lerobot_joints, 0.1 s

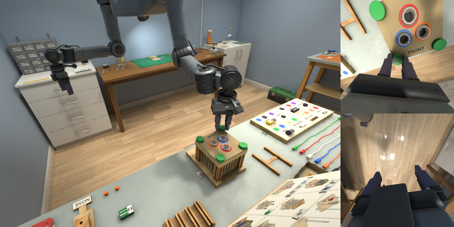R joints -5 -2 12 105 -5 -99 -8, 392 -314 173, 0 0 -100, 0 -100 0, 94. L joints -9 2 53 97 69 -99 97, 137 577 147, 0 0 -100, 63 -78 0, 29. Torso joints 653. Base. Camera 663 776 565, -62 -57 -54, -65 76 -5
{"right_j1.pos": -5.4, "right_j2.pos": -2.0, "right_j3.pos": 12.4, "right_j4.pos": 104.8, "right_j5.pos": -4.8, "right_j6.pos": -99.1, "right_j7.pos": -7.8, "right_grip.pos": 100, "left_j1.pos": -8.7, "left_j2.pos": 1.9, "left_j3.pos": 53.3, "left_j4.pos": 96.9, "left_j5.pos": 68.7, "left_j6.pos": -98.8, "left_j7.pos": 97.3, "left_grip.pos": 31, "t1.pos": 653.3, "forward.pos": 0.0, "left.pos": 0.0, "turn_left.pos": 0.0}

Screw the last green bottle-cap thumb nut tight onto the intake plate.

{"right_j1.pos": -5.4, "right_j2.pos": -2.0, "right_j3.pos": 12.4, "right_j4.pos": 104.8, "right_j5.pos": -4.8, "right_j6.pos": -99.1, "right_j7.pos": -7.8, "right_grip.pos": 100, "left_j1.pos": -8.2, "left_j2.pos": 2.0, "left_j3.pos": 53.6, "left_j4.pos": 96.2, "left_j5.pos": 70.6, "left_j6.pos": -98.3, "left_j7.pos": 100.1, "left_grip.pos": 20, "t1.pos": 653.3, "forward.pos": 0.0, "left.pos": 0.0, "turn_left.pos": 0.0}
